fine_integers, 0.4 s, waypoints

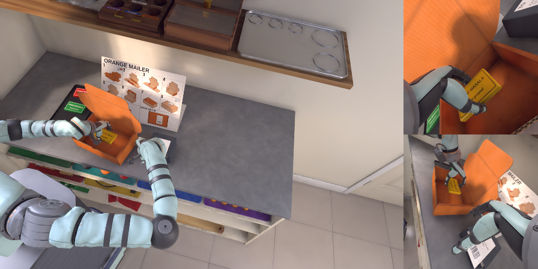R 422 -230 1014, -13 12 -98, 67 74 0, 79, tips 12 -7 104, 18 85 106, 3 86 105. L 450 -3 939, 0 0 -100, -100 -6 0, 52, tips 13 -5 105, 17 -69 105, 4 -70 105. Base. Camera 55 -614 1967, 51 18 -84, 45 -89 9
42209,-22982,101402,-10722,-27795,-992,7949,1236,-667,10440,1753,8508,10558,330,8575,10544,45049,-313,93871,-22815,21587,5,5222,1304,-456,10456,1710,-6913,10535,361,-6963,10501,0,0,0

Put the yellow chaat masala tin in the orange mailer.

42190,-22938,101427,-10720,-27800,-988,7951,1240,-662,10450,1746,8522,10578,335,8597,10542,45525,-209,87842,-22817,21603,-59,3775,1304,-1906,10356,1710,-5963,10434,361,-6513,10451,-3,-7,1
